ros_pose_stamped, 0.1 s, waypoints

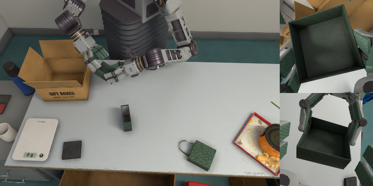R 507 309 264, -16 67 -73, 73 58 37, 112. L 495 358 217, 68 -59 -43, -73 -57 -39, 90. Camera 819 926 968, -38 -43 -82, -74 68 -1
right_pose: {position: {x: 0.5071, y: 0.3093, z: 0.2639}, orientation: {x: -0.348, y: -0.862, z: -0.300, w: 0.216}}
right_gripper: {position: 0.1119}
left_pose: {position: {x: 0.4947, y: 0.3575, z: 0.2173}, orientation: {x: 0.708, y: -0.460, z: 0.530, w: 0.072}}
left_gripper: {position: 0.0901}

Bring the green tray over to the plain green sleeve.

right_pose: {position: {x: 0.5057, y: 0.3251, z: 0.2445}, orientation: {x: -0.348, y: -0.858, z: -0.308, w: 0.217}}
left_pose: {position: {x: 0.4947, y: 0.3573, z: 0.2173}, orientation: {x: 0.708, y: -0.460, z: 0.530, w: 0.072}}
left_gripper: {position: 0.0860}
